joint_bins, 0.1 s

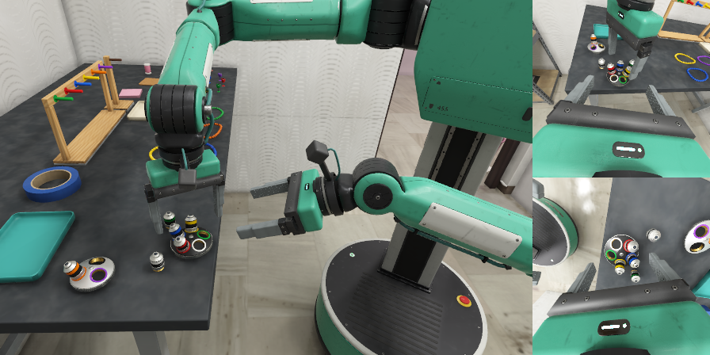R joints 85 63 -96 95 -94 79 -25, 591 -420 72, 0 0 -100, 84 -54 0, 100. L joints 50 -2 -72 87 -143 37 12, 550 -312 107, 32 -86 -40, -94 -35 0, 98. Torso joints 612. Camera 924 -87 471, -73 -39 -56, -50 87 4

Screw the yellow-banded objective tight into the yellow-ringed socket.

126 127 128 127 127 126 128 221 128 128 128 128 128 128 128 228 128
